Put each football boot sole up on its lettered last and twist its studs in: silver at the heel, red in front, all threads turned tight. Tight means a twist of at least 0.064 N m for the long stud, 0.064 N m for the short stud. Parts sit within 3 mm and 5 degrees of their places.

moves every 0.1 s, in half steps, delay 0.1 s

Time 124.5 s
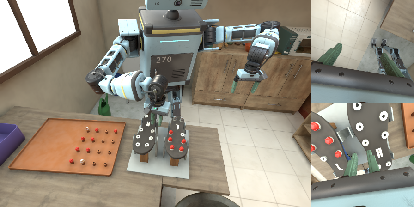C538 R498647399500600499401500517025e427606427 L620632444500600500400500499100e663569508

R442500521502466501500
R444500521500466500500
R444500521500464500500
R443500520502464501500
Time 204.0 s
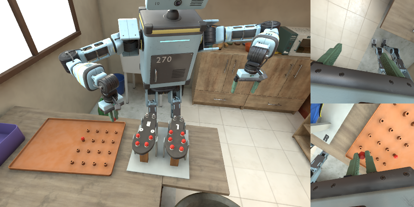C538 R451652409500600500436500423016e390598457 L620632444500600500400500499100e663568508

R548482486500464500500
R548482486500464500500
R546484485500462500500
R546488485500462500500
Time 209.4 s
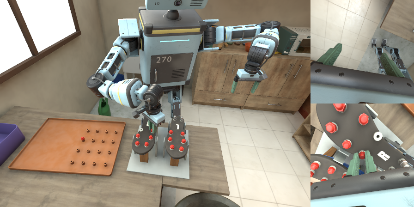C538 R498655393500600500434500575016e431614429 L620632444500600500400500499100e663569508

R500500500500514500500
hold
hold
R500500500500500500510
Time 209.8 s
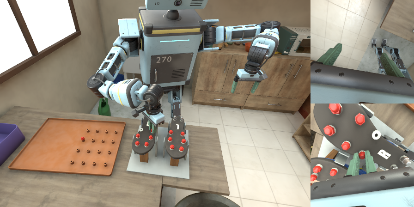C538 R498655393500600500440500580016e431615429 L620632444500600500400500499100e663569508

R500500500500500500509
hold
hold
R493486500
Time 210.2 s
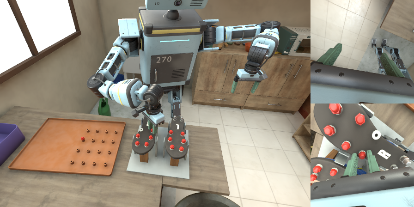C538 R498655393500600500440500580025e431614429 L620632444500600500400500499100e663569508

R482460501500496500500e479464494
R455452504500488500500e454450501
R422468507500480500500e430462520
R402488512500474500500
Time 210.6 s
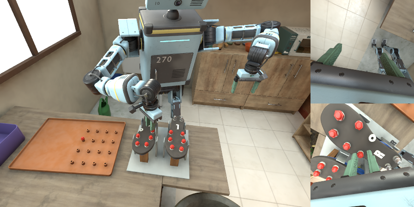C538 R488648394500600500433500574025e421607431 L620632444500600500400500499100e663569508

R394494511501472498500
R394500511503474500500
R396508512502474501500
R399516512502474501500
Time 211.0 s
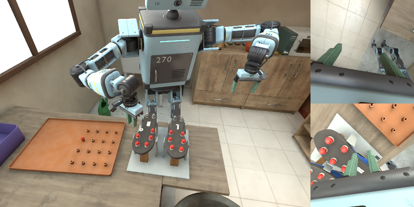C538 R467647396500600500421500561025e403603442 L620632444500600500400500499100e663569508

R402528512500474500500
R402538512500474500500
R402542512500476500500
R404542511500476500500
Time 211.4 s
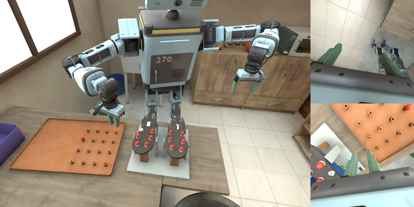C538 R446654399500600500410500544025e391599456 L620632444500600500400500499100e663569508

R404542511502476501500
R404542511503476500500
R404542511501474498500
R406544512500474500500
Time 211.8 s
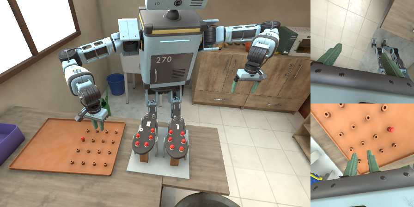C538 R424664401500600501404500526025e384594467 L620632444500600500400500499100e663569508

R407546511500476500500
R417544511500480500500
R434538508500484500500
R458526506500488500500
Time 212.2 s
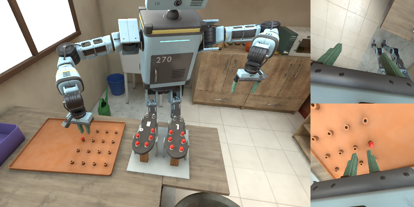C538 R405674403500600501400500510025e382592471 L620632444500600500400500499100e663569508

R483510502
hold
R501500498
hold
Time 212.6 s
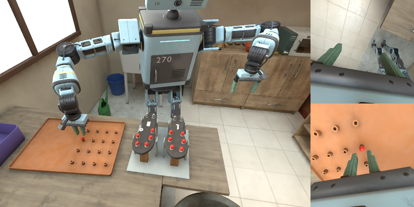C538 R401676404500600501400500506025e382592472 L620632444500600500400500499100e663569508

R500512500
R500530500499500502500
R500542500
R500538500
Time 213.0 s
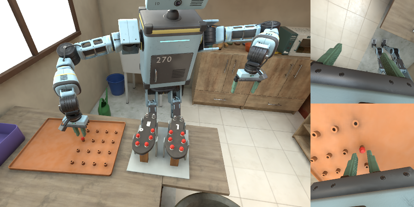C538 R402680403500600500400500506025e383594471 L620632444500600500400500499100e663569508

R501526498
hold
hold
R500500500500498500475
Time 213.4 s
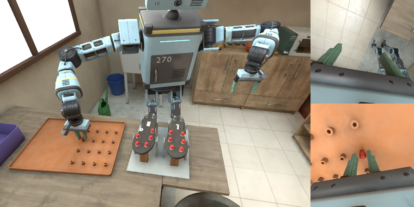C538 R402685403500600500400500506025e383596470 L620632444500600500400500499100e663569508

hold
R500500500
hold
R500496500
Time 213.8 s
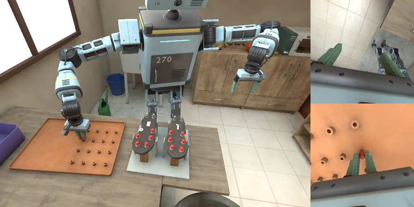C538 R402685403500600500400500505016e383596470 L620632444500600500400500499100e663569508

R506472499500498500500
R514448498498494499500
R527442498500482500500
R538452496501470498500
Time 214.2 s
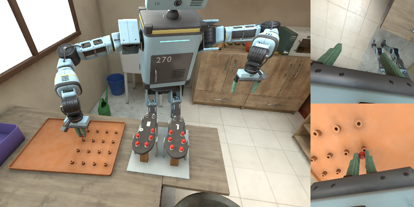C538 R405676403500600500400500498016e382593471 L620632444500600500400500499100e663569508

R544460495501464498500
R546466495500462500500
R548474493500464500500
R548478493501464498500
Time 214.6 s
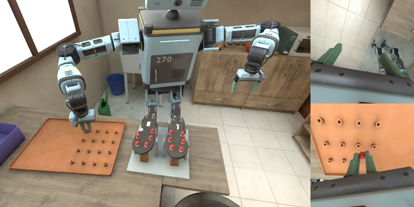C538 R416668402500600499406500467016e383593469 L620632444500600500400500499100e663569508

R548480496503464500500
R548480496502464501500
R549478494500464500500
R546478495501464498500e510502480
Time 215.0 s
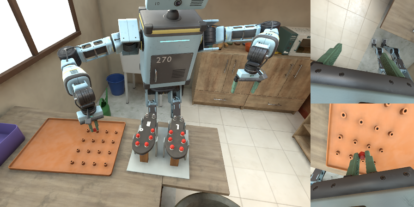C538 R425663401499600500417499445016e385595465 L620632444500600500400500499100e663569508

R548480496501464498500
R548480496500464500500
R548480496500464500500
R546478495501464498500
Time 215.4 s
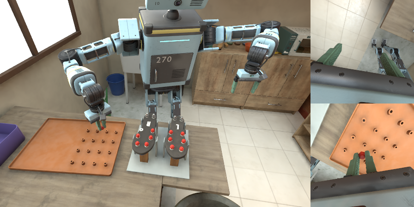C538 R437658400500600500438500422016e388597460 L620632444500600500400500499100e663569508

R548480496501464498500
R548480496500464500500
R548478493500464500500
R548478493500464500500
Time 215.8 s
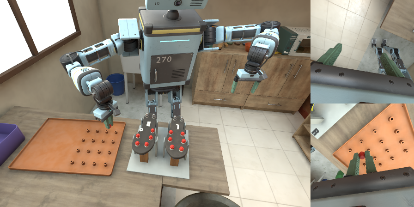C538 R446654399500600500459500409016e392599454 L620632444500600500400500499100e663569508

R548478496500464500500
R548480496500464500500
R548482496501466498500
R546484495501466498500
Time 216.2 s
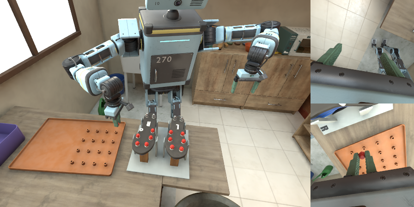C538 R457649398500600500485500401016e398601448 L620632444500600500400500499100e663569508

R546488495500464500500
R548492496500464500500
R548496496500464500500
R548498496500464500500
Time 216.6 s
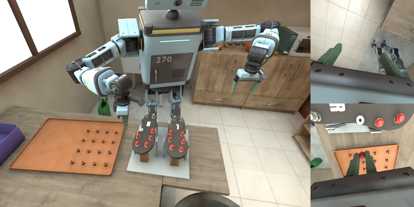C538 R468647397500600500513500401016e405603441 L620632444500600500400500499100e663569508

R551498495500464500500
R554498495500464500500
R549498494500464500500
R542498497500466500500e530496477
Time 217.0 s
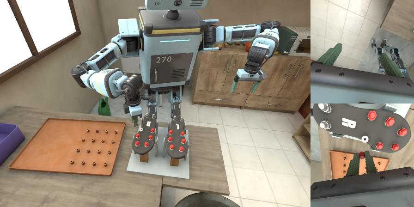C538 R479647396500600500540500409016e413605435 L620632444500600500400500499100e663569508

R532498497501472498500
R524498498501480498500
R514500498500488500500
R506500499500494500500
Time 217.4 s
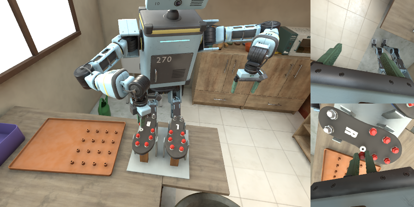C538 R484647396500600500555500416016e417604432 L620632444500600500400500499100e663569508

hold
hold
hold
R498516499
R498532499
